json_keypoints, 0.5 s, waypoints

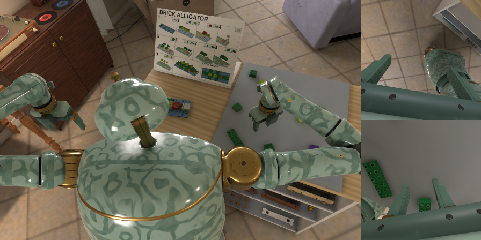R 410 -364 66, 2 0 -100, 42 -91 1, 44. L 335 353 196, 0 0 -100, 0 -100 0, 110. Base. Camera -95 -153 857, 56 12 -82, 5 -99 -11
{"right": {"points": [408.7, -364.1, 185.5, 397.0, -334.8, 65.4, 423.9, -393.3, 65.8]}, "left": {"points": [335.4, 353.3, 316.3, 335.3, 288.4, 196.3, 335.2, 418.4, 196.4]}, "base": [0.0, 0.0, 0.000]}

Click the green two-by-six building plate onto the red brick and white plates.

{"right": {"points": [408.2, -364.0, 185.8, 396.6, -334.8, 65.6, 423.5, -393.2, 66.0]}, "left": {"points": [334.9, 353.4, 316.5, 335.0, 288.4, 196.5, 334.8, 418.4, 196.5]}, "base": [-28.7, 85.8, 0.000]}
